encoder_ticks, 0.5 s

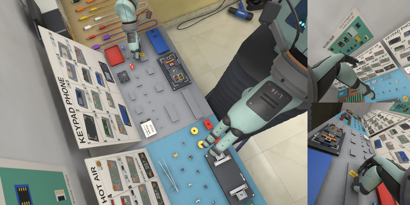R joints 22 88 -70 86 -29 38 76, 309 -466 8, -12 13 -98, 74 67 0, 7, tips 14 25 90, 15 54 91, 6 36 62. L joints 126 38 -87 90 120 -95 108, 471 -29 463, 0 0 -100, -100 0 0, 81, tips 13 10 103, 18 -89 104, 3 -90 105. Torso joints 355. Base. Camera 614 -52 799, -23 -25 -94, -71 70 -1
2301,3055,1249,3026,1719,2486,2917,7,14,25,90,15,54,91,6,36,62,3482,2484,1057,3076,3409,973,3279,81,13,10,103,18,-89,104,3,-90,105,355,0,0,2048

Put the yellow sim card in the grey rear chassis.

2298,3044,1248,3017,1721,2482,2913,5,15,27,90,15,52,91,6,36,62,3482,2482,1057,3074,3409,973,3278,81,13,10,103,18,-89,104,3,-90,105,354,0,0,2048
